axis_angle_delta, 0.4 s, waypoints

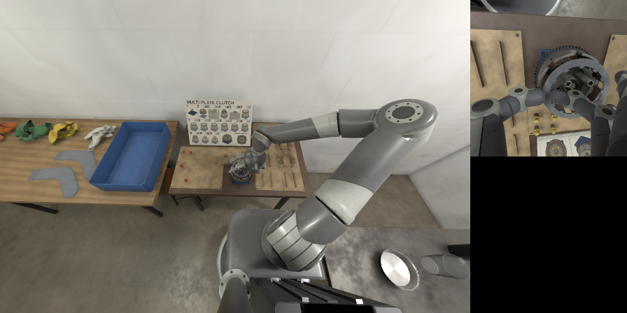R 437 91 95, -1 14 -99, 2 99 14, 5, tips 0 -17 157, 30 106 170, 0 11 160, -30 107 170. Camera 11 159 873, 55 1 -84, 3 -100 0

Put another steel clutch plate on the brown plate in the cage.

position: 0.0 0.0 -1.3; rotation: 0.10 -0.98 -0.19 0.2; gripper: 0.0; thumb: 0.0 0.1 0.0; index: 0.0 0.0 0.0; middle: 0.0 -0.5 -0.3; ring: 0.0 0.0 0.0
